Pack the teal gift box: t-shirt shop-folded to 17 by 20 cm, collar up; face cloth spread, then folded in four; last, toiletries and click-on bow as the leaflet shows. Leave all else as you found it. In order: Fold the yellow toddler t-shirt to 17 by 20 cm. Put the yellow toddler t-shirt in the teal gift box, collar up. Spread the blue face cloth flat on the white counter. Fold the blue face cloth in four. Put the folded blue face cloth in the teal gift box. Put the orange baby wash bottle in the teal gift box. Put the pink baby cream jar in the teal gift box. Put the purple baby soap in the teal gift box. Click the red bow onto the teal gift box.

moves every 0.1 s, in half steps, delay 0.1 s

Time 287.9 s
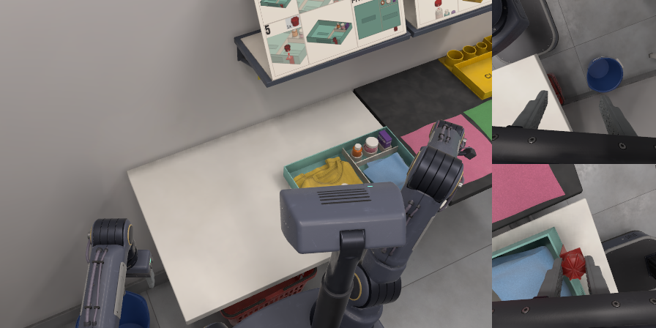C552 R622806462501600500515499401029e590708401 L426781374500600500400500499070e427730296

hold
R501498497
R501500497
R501502497
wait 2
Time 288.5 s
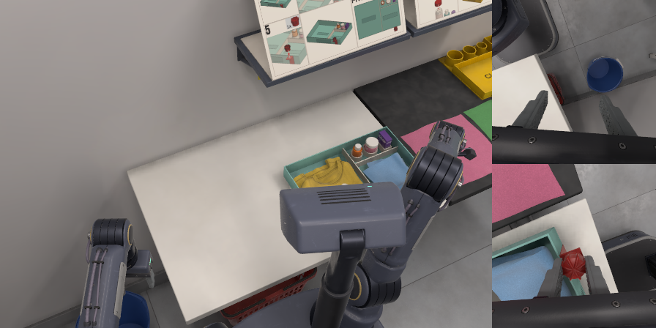C552 R622807461500600500515500401028e590708402 L426781374500600500400500499070e427730296

R499498498501500502527
hold
hold
hold
hold
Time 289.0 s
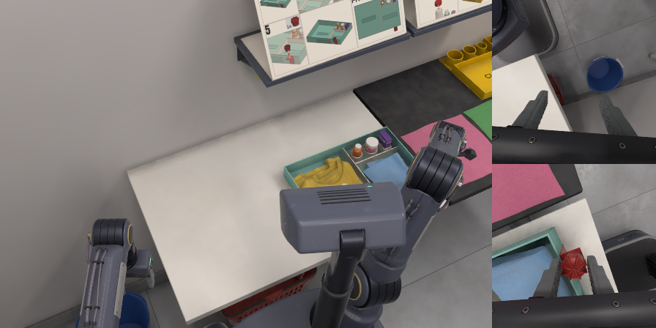C552 R622807461500600500515500401043e590708402 L426781374500600500400500499070e427730296

hold
R502498499500500500503
R502482499
R499466498500500500503
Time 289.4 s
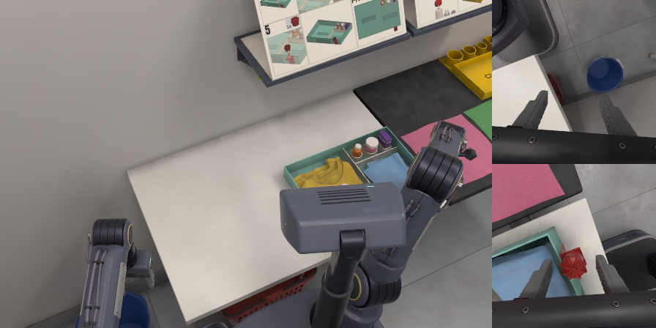C552 R622806461500600500515500401058e590708402 L426781374500600500400500499070e427730296

R499458498
R499458498500500500504
R500460500
R502458499
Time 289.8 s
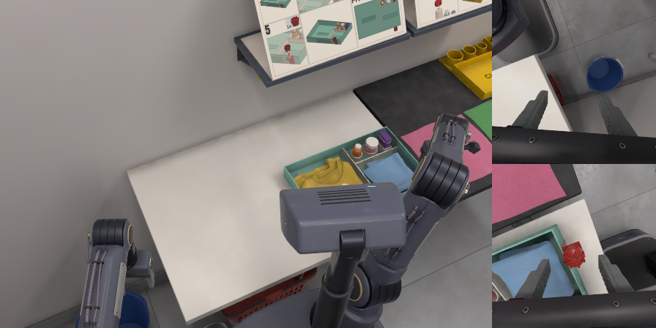C552 R622798461500600500515500401065e592708396 L426781374500600500400500499070e427730296

R504452499501506502500
R506448498500510506505
R507446497499512509500
R507446497499512509504
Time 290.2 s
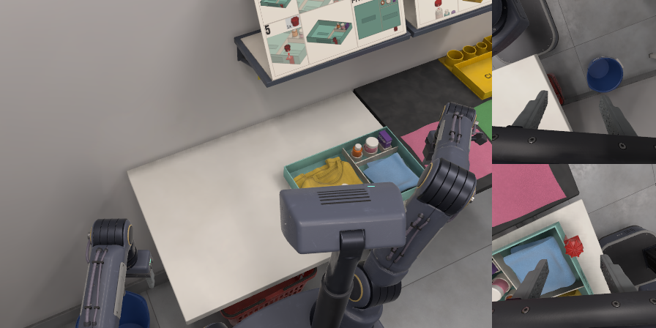C552 R623788461498600501511501401070e593707392 L426781374500600500400500499070e427730296

R507446497500512506500
R506446498500512506500
R506446500498510507500
R508446499499512509506
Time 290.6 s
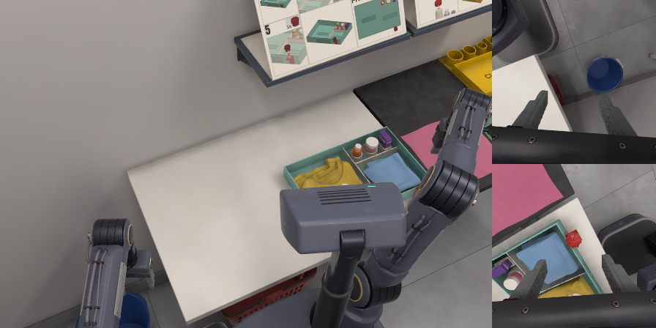C552 R624776461492600501501501400074e594707391 L426781374500600500400500499070e427730296

R506446498501512508500
R506448498500510506500
R504468499500506504500
hold
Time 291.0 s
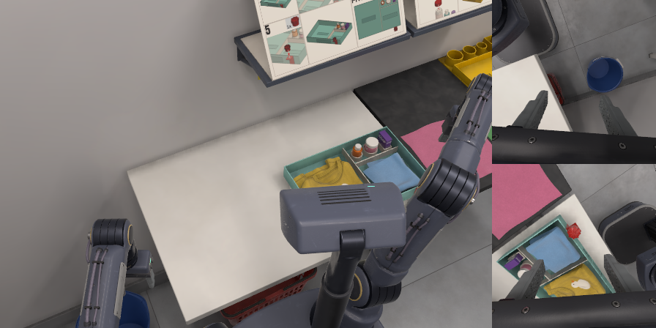C552 R625764461487599502493501400080e593707393 L426781374500600500400500499070e427730296

R501500497
hold
hold
hold
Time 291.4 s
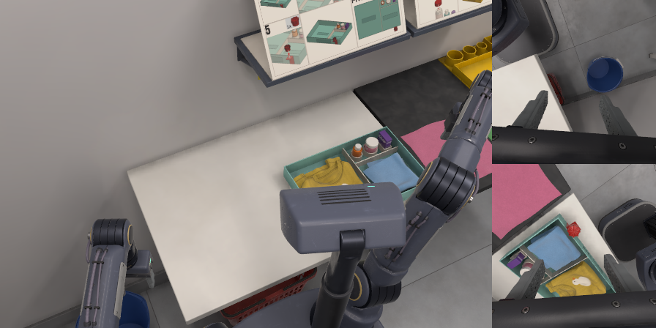C552 R626763461486599502492500400080e593707393 L426781374500600500400500499070e427730296

hold
hold
hold
hold
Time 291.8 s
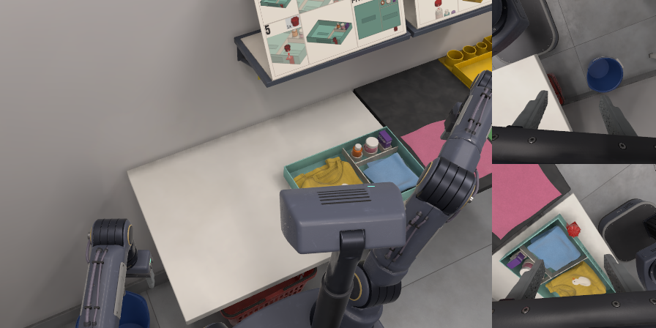C552 R626763461486599502492500400080e593707393 L426781374500600500400500499070e427730296

done
